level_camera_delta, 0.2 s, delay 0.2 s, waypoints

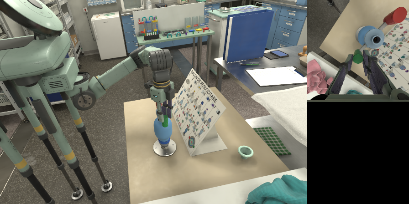R -2 500 621, 0 100 0, 64 0 77, 27. Base. Camera 767, -5 57 82, 100 10 0

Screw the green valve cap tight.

R501499500500521500496 B500500500
